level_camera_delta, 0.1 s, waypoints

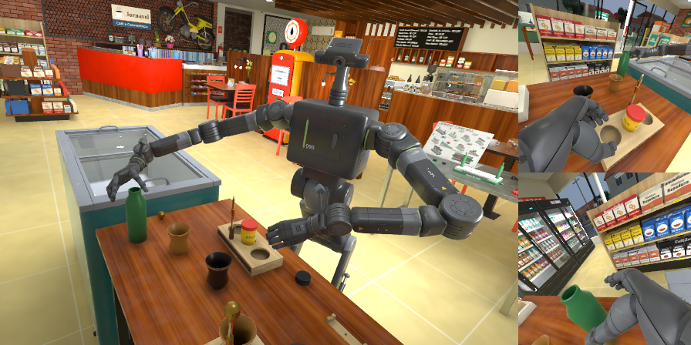R -426 537 991, 51 47 -72, -82 0 -58, 96, tips 15 -10 124, 21 103 125, 4 103 125, -13 104 122, -28 102 103. L 119 552 829, -24 71 66, 94 0 34, 39, tips 15 -20 125, 21 -74 125, 4 -74 125, -12 -75 122, -28 -77 109. Base. Camera 703, 4 38 92, 100 -10 0

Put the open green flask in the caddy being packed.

R505506494500500500500t500500501i500500500m500500500r500500500l500500500 L576554466434500476501t500499500i500500501m500500500r500500500l500501500 B500500500
